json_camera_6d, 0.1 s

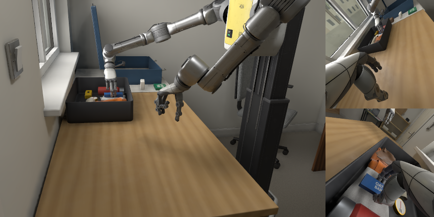R -296 -90 1590, -4 94 34, 19 35 -92, 36, tips 14 23 134, 26 75 135, 7 76 135, -11 47 60. L 27 22 1051, -5 93 36, 74 27 -61, 69, tips 12 -8 134, 26 -93 135, 7 -94 136, -11 -44 71. Base. Camera 551, 5 -93 -36
{"right": {"position": [-0.296, -0.090, 1.590], "rotation": [0.981, -0.028, 0.194, 0.192, 0.346, -0.919], "gripper": 0.036, "thumb": [0.014, 0.023, 0.134], "index": [0.026, 0.075, 0.135], "middle": [0.007, 0.076, 0.135], "ring": [-0.011, 0.047, 0.060]}, "left": {"position": [0.027, 0.022, 1.051], "rotation": [0.670, -0.234, 0.704, 0.741, 0.274, -0.613], "gripper": 0.069, "thumb": [0.012, -0.008, 0.134], "index": [0.026, -0.093, 0.135], "middle": [0.007, -0.094, 0.136], "ring": [-0.011, -0.044, 0.071]}, "base": [0.000, 0.000, 0.000]}

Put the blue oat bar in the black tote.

{"right": {"position": [-0.298, -0.084, 1.593], "rotation": [0.980, -0.027, 0.195, 0.192, 0.347, -0.918], "gripper": 0.021, "thumb": [0.014, 0.031, 0.133], "index": [0.025, 0.072, 0.134], "middle": [0.007, 0.071, 0.134], "ring": [-0.011, 0.047, 0.060]}, "left": {"position": [0.027, 0.022, 1.051], "rotation": [0.670, -0.235, 0.704, 0.741, 0.275, -0.613], "gripper": 0.069, "thumb": [0.012, -0.009, 0.134], "index": [0.026, -0.093, 0.135], "middle": [0.007, -0.094, 0.136], "ring": [-0.011, -0.044, 0.072]}, "base": [0.000, 0.000, 0.000]}
